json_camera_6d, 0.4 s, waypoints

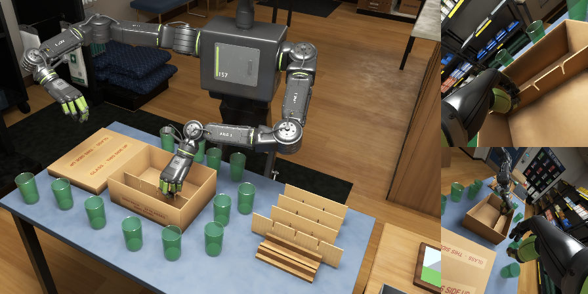R -466 -98 1292, 15 86 50, 85 15 -50, 20, tips 15 29 125, 24 64 126, 6 64 125, -10 40 66, -22 39 60. L -167 151 1301, -9 83 54, 52 -42 74, 3, tips 14 -37 124, 23 -55 125, 6 -55 125, -10 -43 56, -22 -41 51. Base. Camera 981, 3 -80 -60
{"right": {"position": [-0.466, -0.098, 1.292], "rotation": [0.504, -0.496, 0.707, 0.851, 0.146, -0.505], "gripper": 0.020, "thumb": [0.015, 0.029, 0.125], "index": [0.024, 0.064, 0.126], "middle": [0.006, 0.064, 0.125], "ring": [-0.010, 0.040, 0.066], "little": [-0.022, 0.039, 0.060]}, "left": {"position": [-0.167, 0.151, 1.301], "rotation": [-0.847, -0.355, 0.396, 0.523, -0.424, 0.739], "gripper": 0.003, "thumb": [0.014, -0.037, 0.124], "index": [0.023, -0.055, 0.125], "middle": [0.006, -0.055, 0.125], "ring": [-0.010, -0.043, 0.056], "little": [-0.022, -0.041, 0.051]}, "base": [0.000, 0.000, 0.000]}

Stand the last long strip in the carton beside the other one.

{"right": {"position": [-0.466, -0.098, 1.292], "rotation": [0.505, -0.496, 0.707, 0.851, 0.146, -0.505], "gripper": 0.020, "thumb": [0.015, 0.030, 0.124], "index": [0.024, 0.064, 0.126], "middle": [0.006, 0.065, 0.125], "ring": [-0.010, 0.040, 0.066], "little": [-0.021, 0.039, 0.061]}, "left": {"position": [-0.168, 0.146, 1.297], "rotation": [-0.847, -0.355, 0.396, 0.523, -0.423, 0.740], "gripper": 0.006, "thumb": [0.015, -0.037, 0.124], "index": [0.023, -0.057, 0.125], "middle": [0.006, -0.058, 0.125], "ring": [-0.010, -0.041, 0.062], "little": [-0.022, -0.040, 0.057]}, "base": [0.000, 0.000, 0.000]}
